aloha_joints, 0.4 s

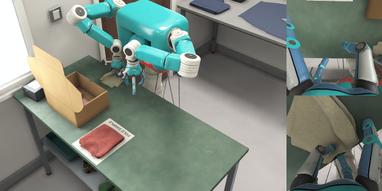R joints 107 22 -116 137 -113 50 134, 215 -92 15, 1 1 -100, -100 -8 -1, 0, tips 0 -4 123, 78 0 121, 0 8 124, -82 0 119. L joints 85 73 -65 128 -76 91 34, 357 242 210, 1 0 -100, 77 -64 1, 45, tips 0 29 123, 96 0 109, 0 -29 123, -94 0 111. Torso joints 416. Base. Camera 1192 1290 1257, -50 -58 -64, -74 67 -3
[1.483, 1.272, -1.128, 2.230, -1.334, 1.592, 0.593, 0.36, 0.000, 0.029, 0.123, 0.096, 0.000, 0.109, 0.000, -0.029, 0.123, -0.094, 0.000, 0.111, 1.871, 0.390, -2.033, 2.384, -1.975, 0.871, 2.346, 0.00, 0.000, -0.004, 0.123, 0.078, 0.000, 0.121, 0.000, 0.008, 0.124, -0.082, 0.000, 0.119, 0.416, 0.000, 0.000, 0.000]

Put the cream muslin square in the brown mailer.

[1.484, 1.272, -1.128, 2.230, -1.334, 1.592, 0.593, 0.36, 0.000, 0.030, 0.123, 0.096, 0.000, 0.108, 0.000, -0.030, 0.123, -0.097, 0.000, 0.108, 1.932, 0.441, -1.990, 2.407, -1.864, 0.858, 2.276, 0.00, 0.000, 0.026, 0.094, 0.075, 0.000, 0.122, 0.000, -0.034, 0.079, -0.077, 0.000, 0.121, 0.416, 0.000, 0.000, 0.000]
